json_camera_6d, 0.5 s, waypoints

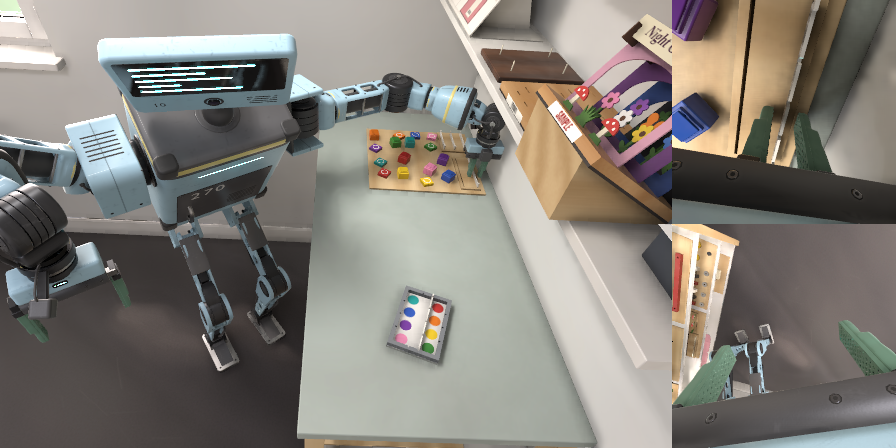R -398 144 662, -5 72 70, -83 36 -43, 110. L 465 -171 1399, -6 71 70, 100 6 2, 24. Base. Camera 856, 5 -72 -70
{"right": {"position": [-0.398, 0.144, 0.662], "rotation": [0.558, 0.599, -0.574, -0.828, 0.359, -0.431], "gripper": 0.110}, "left": {"position": [0.465, -0.171, 1.399], "rotation": [0.025, -0.697, 0.717, 0.998, 0.058, 0.021], "gripper": 0.024}, "base": [0.000, 0.000, 0.000]}

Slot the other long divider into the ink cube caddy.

{"right": {"position": [-0.398, 0.144, 0.662], "rotation": [0.558, 0.599, -0.574, -0.828, 0.359, -0.431], "gripper": 0.110}, "left": {"position": [0.465, -0.171, 1.399], "rotation": [0.025, -0.694, 0.719, 0.999, 0.052, 0.015], "gripper": 0.003}, "base": [0.000, 0.000, 0.000]}
